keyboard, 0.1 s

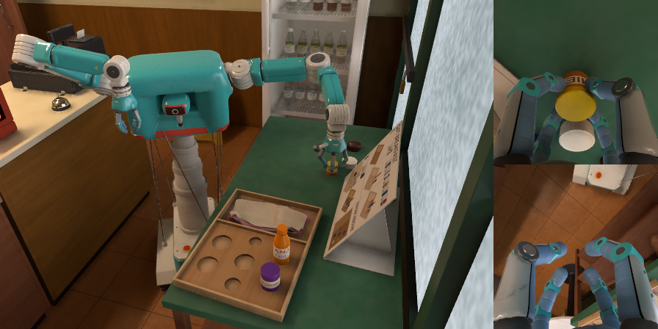R -431 621 1191, -1 100 0, 92 1 -40, 32, tips 0 -22 123, 23 0 123, 0 23 123, -23 0 123. L 298 804 1192, 1 100 1, -98 1 22, 34, tips 0 23 124, 23 0 123, 0 -25 123, -25 0 123. Base. Camera 841, -2 55 83, 100 3 0

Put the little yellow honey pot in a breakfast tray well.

L> r2 x15
